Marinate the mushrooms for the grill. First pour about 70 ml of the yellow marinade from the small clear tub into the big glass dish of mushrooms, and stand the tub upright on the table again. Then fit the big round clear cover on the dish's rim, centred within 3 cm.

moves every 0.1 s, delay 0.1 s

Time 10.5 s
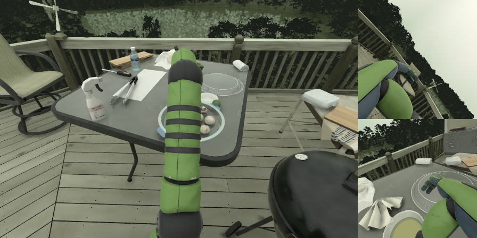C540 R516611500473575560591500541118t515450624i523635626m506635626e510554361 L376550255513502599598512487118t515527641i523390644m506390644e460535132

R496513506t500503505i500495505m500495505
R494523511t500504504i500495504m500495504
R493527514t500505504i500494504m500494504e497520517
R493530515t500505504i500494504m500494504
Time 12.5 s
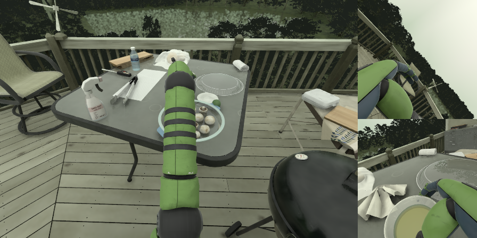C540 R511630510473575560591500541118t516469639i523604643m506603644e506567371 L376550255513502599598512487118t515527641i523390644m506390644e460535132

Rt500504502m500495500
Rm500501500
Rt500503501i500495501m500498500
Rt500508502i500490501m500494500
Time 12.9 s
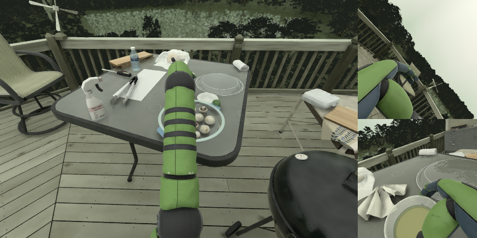C540 R511630510473575560591500541116t515473641i523605643m506603644e506567371 L376550255513502599598512487118t515527641i523390644m506390644e460535132

Rt500513504i500487501m500491500
Rt499511503m500492500
Rt499515505i499483500m500486499
hold
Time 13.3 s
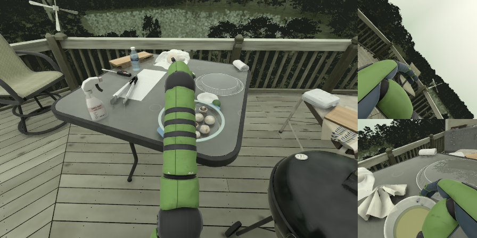C540 R511630510473575560591500541108t515478642i523601644m506600644e506567371 L376550255513502599598512487118t515527641i523390644m506390644e460535132

hold
R501492499t500520506i499484500
R501485499t501522506i499483500
R501476498t501523506
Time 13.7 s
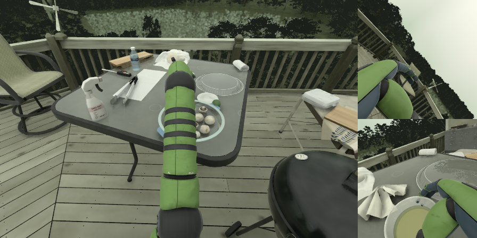C540 R511629510473576560591501541110t514475642i523600644m506599644e507567371 L376550255513502599598512487118t515527641i523390644m506390644e460535132

R501470496i499482500m500487499
R501469492t501519505
R502471488m500486499
R501477486
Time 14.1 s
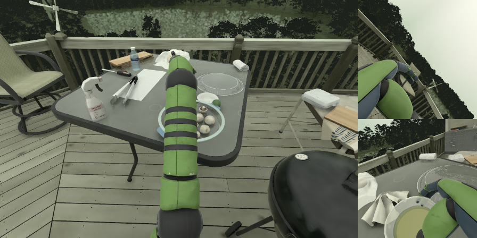C540 R511619508473575560591500540106t515478643i523600644m506599644e507564369 L376550255513502599598512487118t515527641i523390644m506390644e460535132

R501482487
R501490491
hold
hold
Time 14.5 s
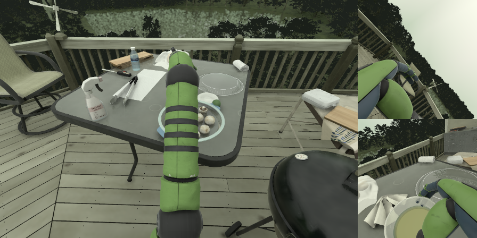C540 R512614505473575560591500541106t515478643i523600644m506599644e508559365 L376550255513502599598512487118t515527641i523390644m506390644e460535132

hold
hold
R503497491500498499500
R506497482500496499500
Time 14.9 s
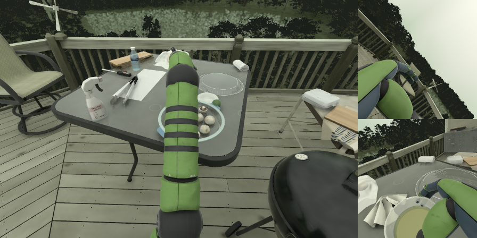C540 R512614505473575560591500541106t515478643i523599644m506599644e508559365 L376550255513502599598512487118t515527641i523390644m506390644e460535132

R511496471500494499500
R514496463499493500500t502517505i499482500m500487499
R517496455499491500500
R519496449499490500500
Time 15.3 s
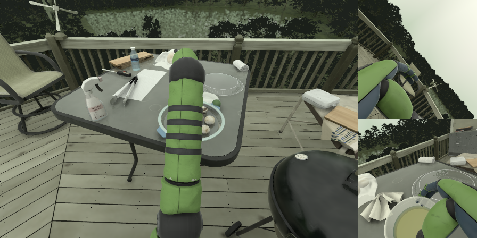C540 R515614495469576557588500547107t515477642i523599644m506598644e511551358 L376550255513502599598512487118t515527641i523390644m506390644e460535132

R521496444499489499500
R521496444499489499500
R518497452499490499500
R514497462499492500500
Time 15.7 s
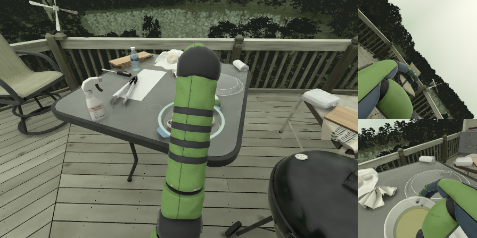C540 R522613475463577552581499559108t515476642i523599644m506598644e517540342 L376550255513502599598512487118t515527641i523390644m506390644e460535132

R510498469498493500500
R510498472498494500500
R509498473499495500500
R508498475500495500500
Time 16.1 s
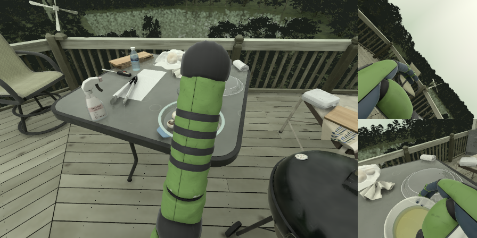C540 R526613464459578548576500565108t515476642i523599644m506598644e519535333 L376550255513502599598512487118t515527641i523390644m506390644e460535132

R507498477500495500500
R508497478499495499500
R508497478499495499500
R510497473499494500500
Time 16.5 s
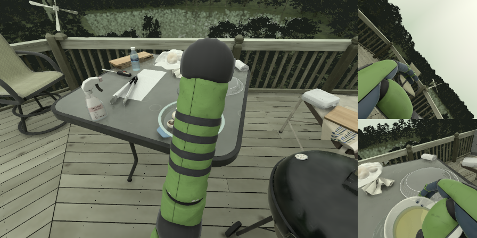C540 R528612456457578545572500569108t515476642i523599644m506598644e519532327 L376550255513502599598512487118t515527641i523390644m506390644e460535132

R513497466499493500500
R515497459500492500500t500518505
R518497452499490499500
R520497448499489499500
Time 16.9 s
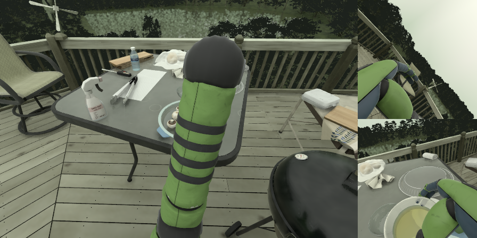C540 R533612443453578541566500575107t515476642i523599644m506598644e520529319 L376550255513502599598512487118t515527641i523390644m506390644e460535132

R521497445499488499500e506492465
R521497443499488500500
R521497443499488500500
R520497444498488499500
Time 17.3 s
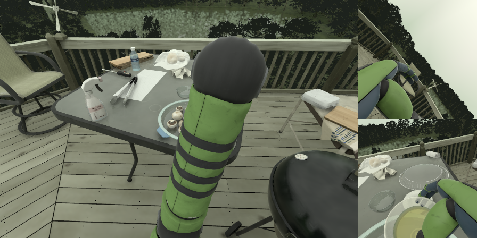C540 R540611423449579533555500584107t515476642i523599644m506598644e523526306 L376550255513502599598512487118t515527641i523390644m506390644e460535132

R519498448498489498500t501522506m500489499
R517498453497490496500
R513499460496493494500
R509500467495495492500
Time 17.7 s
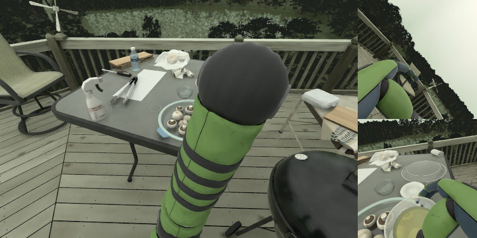C540 R546611405447581525543501590107t515477642i523599644m506598644e524525295 L376550255513502599598512487118t515527641i523390644m506390644e460535132

R506501475494497490500
R503501481494499489500
R502501486495500489500
R501500489496500489500
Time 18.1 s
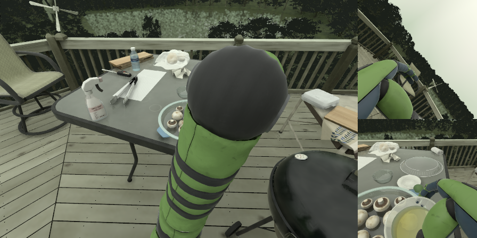C540 R549612396457589518541502591107t515477642i523599644m506598644e520525288 L376550255513502599598512487118t515527641i523390644m506390644e460535132

R500500493496500491500
R500499496496500491500
R499499499496500492500
R498498500496500492500
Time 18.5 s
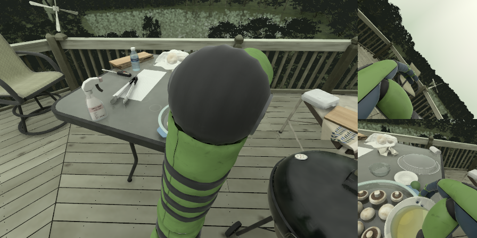C540 R549612393468594513541501591107t515477642i523599644m506598644e515524286 L376550255513502599598512487118t515527641i523390644m506390644e460535132

R498498501497500493500
R499498500498500495500
R499498500498500496500
hold
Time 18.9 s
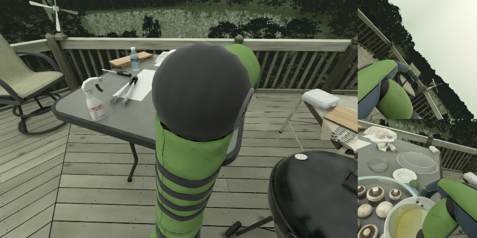C540 R549612393475596510541501591107t515477642i523599644m506598644e511524287 L376550255513502599598512487118t515527641i523390644m506390644e460535132

R499498500499499497500
R499499500
R499499500499500498500
R499499500499500498500
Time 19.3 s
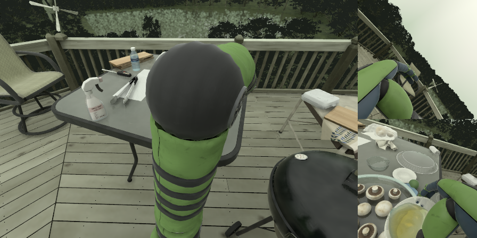C540 R549612393478597508541501591107t515477642i523599644m506598644e509524287 L376550255513502599598512487118t515527641i523390644m506390644e460535132

R499498500499500497500
R499498500499500497500
R499498500499500497500
R500498500499500497500
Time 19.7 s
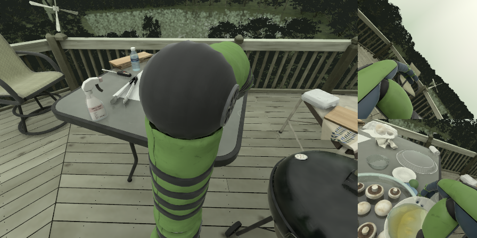C540 R549612393482598507541501591107t515477642i523599644m506598644e507523288 L376550255513502599598512487118t515527641i523390644m506390644e460535132

R500498500499500497500
R499498500499500497500
R499499501498500497500
R499499501498500497500
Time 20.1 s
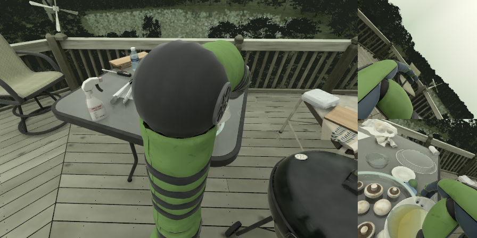C540 R549611393485599505541501591107t515477642i523599644m506598644e505523288 L376550255513502599598512487118t515527641i523390644m506390644e460535132

R499499501498500497500
R499498500499500497500
R499498500499500496500
R498498500499500496500
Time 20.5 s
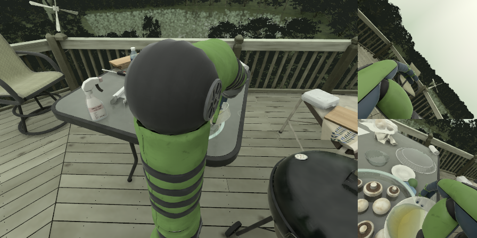C540 R549611393489599503541501591107t515477642i523599644m506598644e503523289 L376550255513502599598512487118t515527641i523390644m506390644e460535132

R499498500498500496500
R498498500498500496500
R499498500498500496500
R498498501498500496500
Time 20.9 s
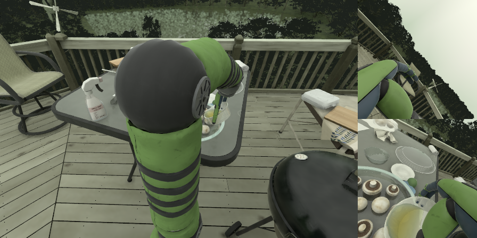C540 R548611393494600501541501591107t515477642i523599644m506598644e500524290 L376550255513502599598512487118t515527641i523390644m506390644e460535132

R498498501498500495500
R498498501498500495500
R498498500498500495500
R498498500498500496500
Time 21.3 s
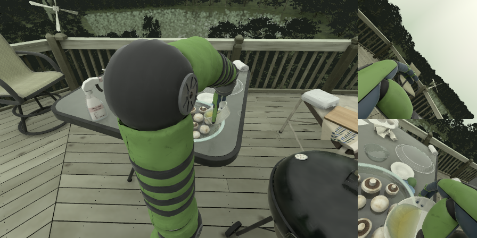C540 R548611393500600498541501591107t515477642i523599644m506598644e497524291 L376550255513502599598512487118t515527641i523390644m506390644e460535132

R499499500499500497500
hold
hold
hold
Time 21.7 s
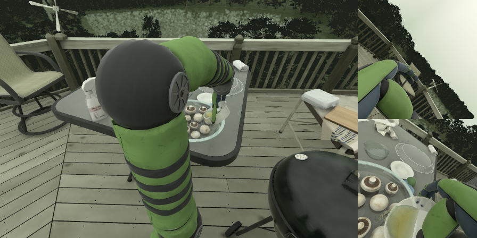C540 R548610393504600497541501591107t515477642i523599644m506598644e495524292 L376550255513502599598512487118t515527641i523390644m506390644e460535132

R500499500
hold
R500500501
hold
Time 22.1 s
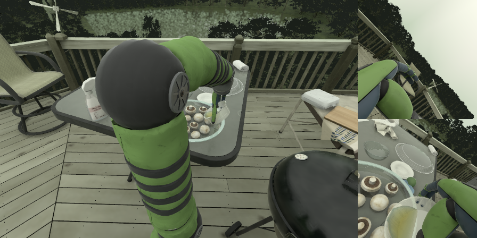C540 R548610393504600497541501591107t515477642i523599644m506598644e495524292 L376550255513502599598512487118t515527641i523390644m506390644e460535132

hold
hold
hold
hold
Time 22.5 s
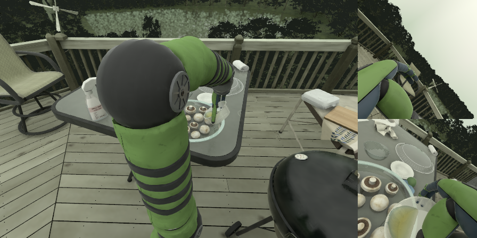C540 R548611394504600497541501591107t515477642i523599644m506598644e495524292 L376550255513502599598512487118t515527641i523390644m506390644e460535132

hold
hold
hold
hold
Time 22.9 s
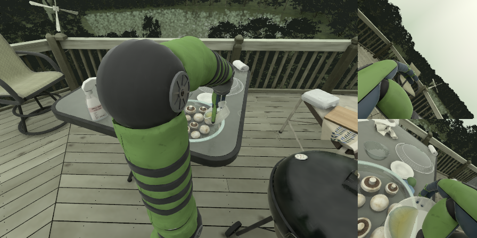C540 R548611394504600497541501591107t515477642i523599644m506598644e495524292 L376550255513502599598512487118t515527641i523390644m506390644e460535132

hold
hold
hold
hold
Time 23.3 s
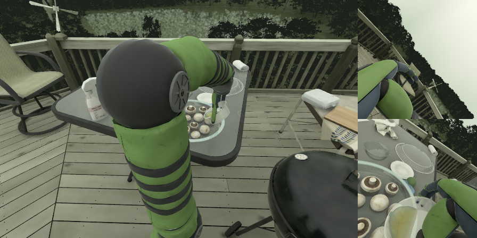C540 R548611394504600497541501591107t515477642i523599644m506598644e495524292 L376550255513502599598512487118t515527641i523390644m506390644e460535132

hold
hold
hold
hold
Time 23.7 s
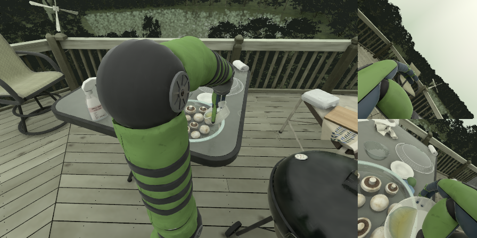C540 R548611394504600497541501591107t515477642i523599644m506598644e495524292 L376550255513502599598512487118t515527641i523390644m506390644e460535132

hold
hold
hold
hold
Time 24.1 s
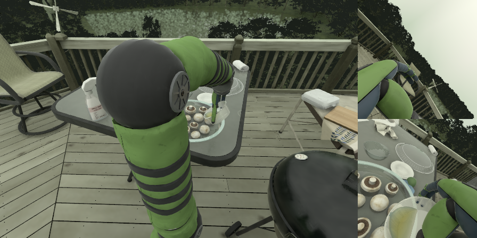C540 R548611394504600497541501591107t515477642i523599644m506598644e495524292 L376550255513502599598512487118t515527641i523390644m506390644e460535132

hold
hold
hold
hold
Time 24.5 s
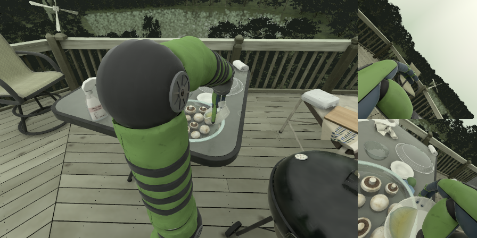C540 R548611394504600497541501591107t515477642i523599644m506598644e495524292 L376550255513502599598512487118t515527641i523390644m506390644e460535132

hold
hold
hold
hold
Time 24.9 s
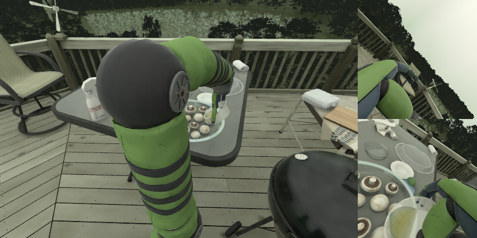C540 R548611394504600497541501591107t515477642i523599644m506598644e495524292 L376550255513502599598512487118t515527641i523390644m506390644e460535132

hold
hold
hold
hold
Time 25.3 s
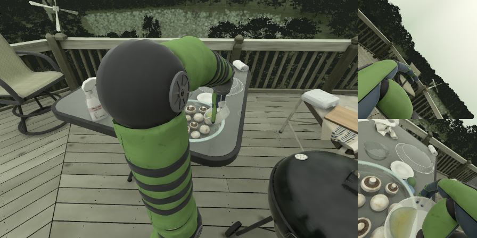C540 R548611394504600497541501591107t515477642i523599644m506598644e495524292 L376550255513502599598512487118t515527641i523390644m506390644e460535132

hold
hold
hold
hold
